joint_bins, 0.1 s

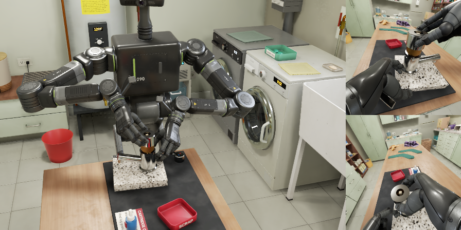R joints 76 55 -74 131 -143 66 -60, 474 -102 171, 27 65 -71, 92 -38 0, 49, tips 15 15 124, 24 79 126, 6 79 125, -10 42 56, -22 42 51. L joints 54 30 -74 124 16 -66 109, 416 -59 58, 8 -68 -73, -100 -8 -3, 58, tips 15 -10 125, 24 -83 126, 6 -83 126, -10 -40 66, -22 -39 59. Torso joints 275. Base. Camera 1572 -306 850, -85 24 -47, 27 96 0

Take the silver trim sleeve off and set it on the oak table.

130 129 129 128 131 129 127 91 127 123 131 129 132 129 128 131 130 128 129 127 128 128 128 129 128 129 129 130 126 128 157 128 128 128 128 128 128 128 128 128 128 128 128 128 128 128 128 128 128 128
